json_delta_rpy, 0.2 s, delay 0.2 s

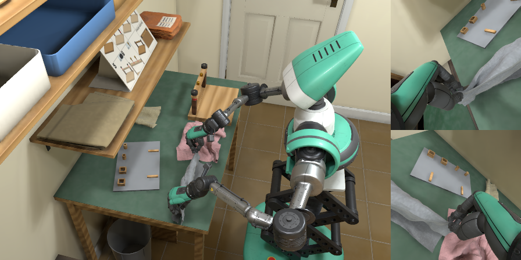R 519 37 107, 2 1 -100, 100 0 2, 0, tips 16 34 124, 24 45 124, 5 45 124, -13 47 121, -27 49 109. L 503 335 90, 2 0 -100, -100 2 -2, 0, tips 15 -34 124, 23 -47 124, 4 -48 126, -12 -47 122, -28 -49 110. Base. Camera 238 1164 1286, 17 -72 -67, -97 -24 0

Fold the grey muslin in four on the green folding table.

{"right": {"position": {"x": -11.6, "y": 0.7, "z": -2.0}}, "left": {"position": {"x": 2.2, "y": -0.5, "z": -2.9}}}
